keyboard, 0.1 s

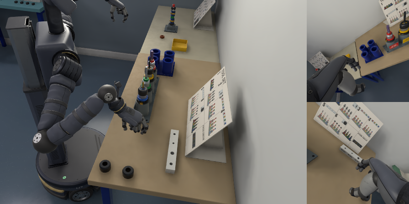R -39 800 754, 0 100 1, 99 1 -13, 60, tips 15 9 125, 24 84 126, 6 85 126, -10 40 66, -21 39 59. L -185 634 1551, 0 100 0, -100 0 -5, 46, tips 15 -16 124, 24 -77 125, 6 -78 125, -10 -40 66, -21 -39 59. Base. Camera 937, 4 65 76, 100 -6 0

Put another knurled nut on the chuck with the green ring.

R> a3 f10 s21 q4 x1
